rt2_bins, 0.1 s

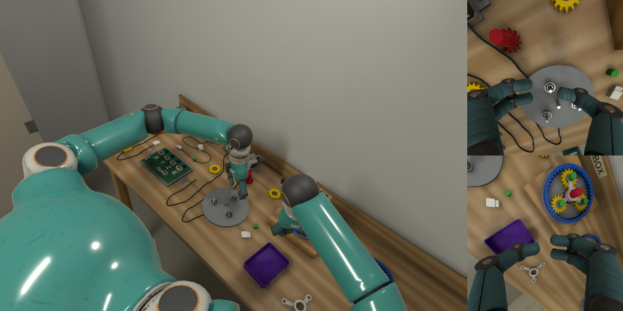R 463 -251 144, 33 -1 -94, 79 -55 28, 14, tips 0 -16 129, 12 15 130, -12 15 130. L 521 -3 47, 6 -3 -100, -48 -88 0, 34, tips 0 26 130, 12 -25 131, -12 -25 130. Base. Camera 11 -365 782, 58 45 -68, 67 -73 9

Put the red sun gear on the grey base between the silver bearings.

0 128 128 128 128 128 128 227 128 128 128 128 128 128 128 128 128 145 133 131 127 126 135 187 128 128 128 128 128 128 128 128 128 128 128 128
